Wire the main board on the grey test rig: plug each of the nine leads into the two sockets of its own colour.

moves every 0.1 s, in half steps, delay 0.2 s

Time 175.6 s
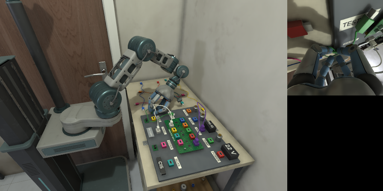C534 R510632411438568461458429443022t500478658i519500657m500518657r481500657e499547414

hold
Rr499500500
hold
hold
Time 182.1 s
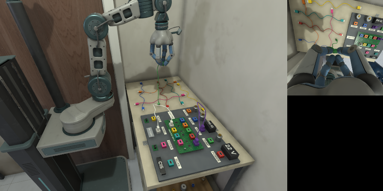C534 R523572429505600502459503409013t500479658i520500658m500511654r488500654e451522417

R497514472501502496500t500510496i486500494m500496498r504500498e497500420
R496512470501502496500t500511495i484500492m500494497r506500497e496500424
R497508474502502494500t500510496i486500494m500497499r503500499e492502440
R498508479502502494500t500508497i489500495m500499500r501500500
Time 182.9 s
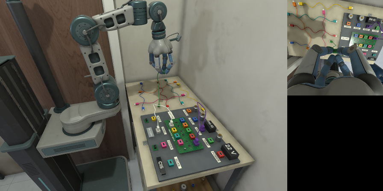C534 R523580416515599503456509410013t500479658i520500658m500511654r488500654e444523396

R520558414505504483500t500511495i485500493m500495497r506500497
R523560417504504485500t500513494i483500492m500493496r507500496
R525562416504506485500t500514493i481500490m500491495r509500495
R527564418504506485500t500515493i479500489m500490494r510500494
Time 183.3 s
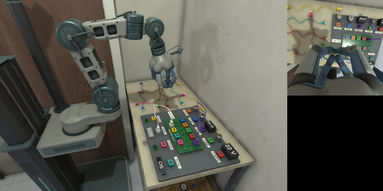C534 R528592398526596506455518413012t500480658i519500658m500511654r489500654e439524390

R530566423505506483500i478500489m500489494r511500494
R532570428505506483500t500515493
R533572432505506483500
R533570441505504483500
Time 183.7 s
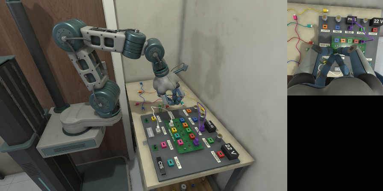C534 R534604384536593508454525415010t500480658i519500658m500510653r490500653e443524386

R529564448502504484500
R525554455501504488500
R517538469502502492500
R509518484
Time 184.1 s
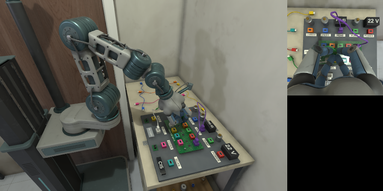C534 R541620371547588510454534418010t500480658i519500658m500510653r490500654e453522379

Rt500513493i481500490m500492495r508500495
R500500500t500509496i487500494m500498499r502500499
Rt500508497i489500495m500500499r499500500
Rm500499500r501500500
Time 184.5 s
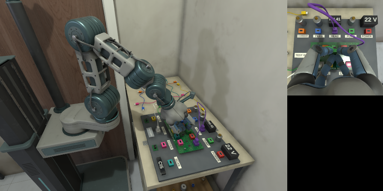C534 R542622369548587510454535418011t500480658i519500658m500510654r490500654e456522377

Rr501500499
hold
hold
hold
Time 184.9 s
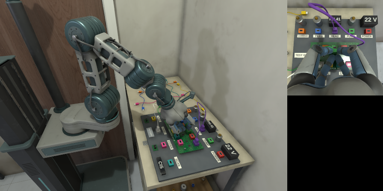C534 R542622369548587510454535418013t500479658i519500658m500511655r488500654e456522377

R510504503
R519508505500502500500
R521510506
R517508505
R509508505
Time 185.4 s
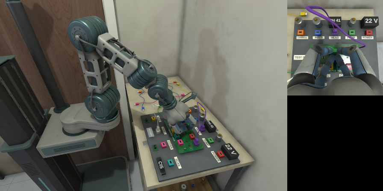C534 R545623370548587510454535419013t500479658i519500658m500511655r488500654e459522377

R506508502
R502506501
R500506500
R500508500
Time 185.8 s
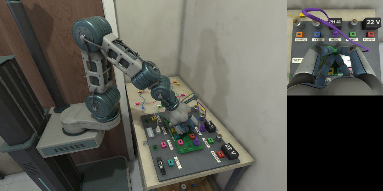C534 R547625371549587510454535419013t500479658i519500658m500511655r488500654e462522377

R500508500
R498508499t500510496i486500494m500496498r504500499
R498510499t500512495i484500493m500494497r506500498
Rt500513494i482500491m500493495r508500496
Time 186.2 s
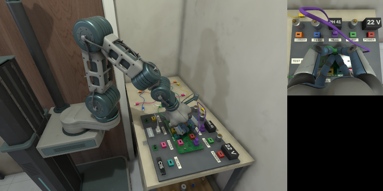C534 R547626370549586510454535419012t500479658i519500658m500511654r489500654e462522377

Rt500514493i480500490m500491495r509500495
Rt500515493i479500489m500490494r511500494
Rt500516492i478500488m500489493r511500493
R498508501499500502500
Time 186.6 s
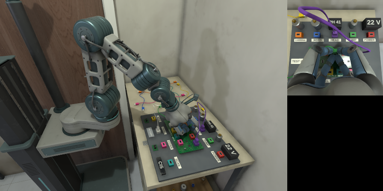C534 R547626370550586510454536419010t500480658i519500658m500510654r490500654e463522377

Rm500489494
hold
R496508501t500518491i475500486m500487492r513500492
R496506501499502502500i474500485m500486491r514500491
R493506502499504502500
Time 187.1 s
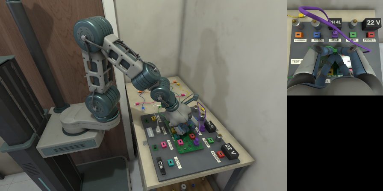C534 R547626370550586510454536419010t500480658i519500658m500509653r490500653e462522377

R491506502499506502500m500486491
R489506501
Rr514500491
R494506500501502504500
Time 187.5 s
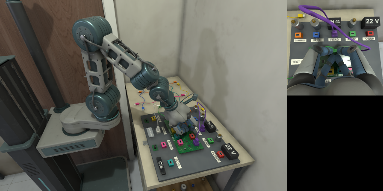C534 R546626371550586508452536420010t500480658i519500658m500509653r491500653e461522378

R494508500
hold
hold
R494508500499498502500
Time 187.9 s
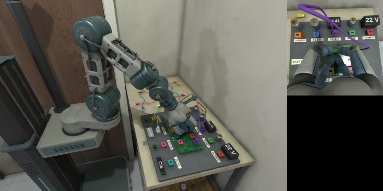C534 R546626370550586508451535421010t500480658i519500658m500509653r491500653e461522378

R492508500499496502500
R492508500501496502500
R492508500501496504500
hold
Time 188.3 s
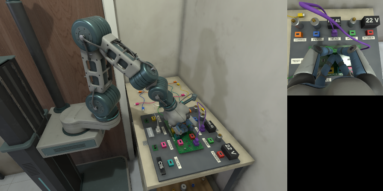C534 R546626370550586509452536420010t500480658i519500658m500509653r491500653e461522378

hold
hold
R492508498
R492508498499504502500
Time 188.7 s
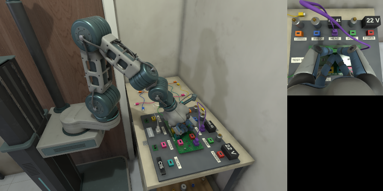C534 R546626370550586509453536419010t500480658i519500658m500509653r491500653e461522377

R494508500499508502500
R495508505501510504500
R495508505501502504500
R493508502499494504500
